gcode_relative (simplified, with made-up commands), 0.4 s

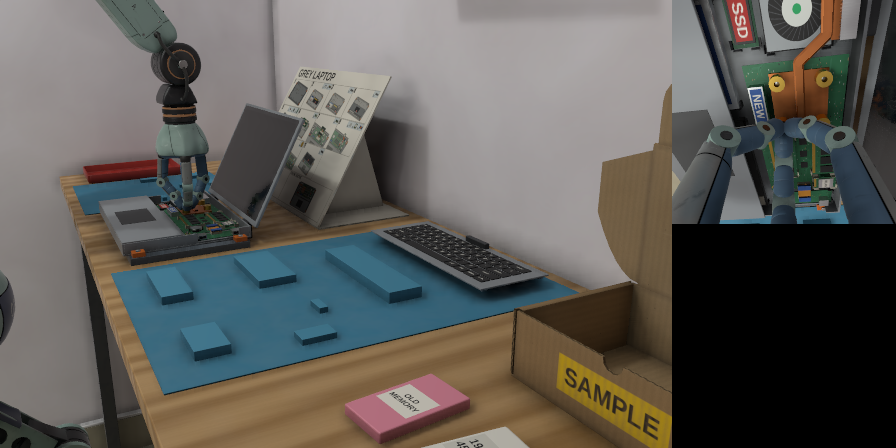R 359 12 41, -1 0 -100, 81 -59 0, 0, tips 0 -8 145, 7 4 145, -7 4 145. Base. Camera 100 -1183 345, 41 87 -28, 90 -43 -2

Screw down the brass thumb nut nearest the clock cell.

G91 G1 X-1.5 Y-0.9 Z-0.1 A-0.4 B0.0 C-50.8 S2.4
M100 (thumb) 0.0 1.0 -0.5
M100 (index) -1.0 -0.5 -1.0
M100 (middle) 1.0 -0.5 -1.0
